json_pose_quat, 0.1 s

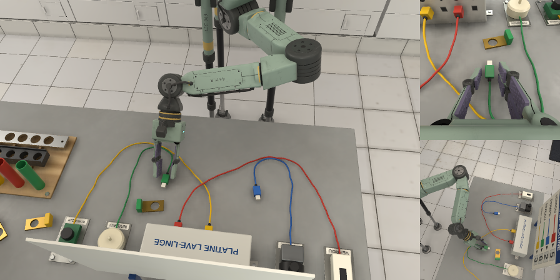R 781 -132 29, 71 -1 -71, -1 -100 0, 34. Camera 1277 138 928, -56 -15 -81, -18 98 -5
{"arm": {"position": [0.781, -0.132, 0.029], "rotation": [0.000, 0.924, -0.007, 0.382], "gripper": 0.034}}

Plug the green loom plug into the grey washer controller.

{"arm": {"position": [0.781, -0.131, 0.029], "rotation": [0.004, 0.924, -0.005, 0.382], "gripper": 0.000}}
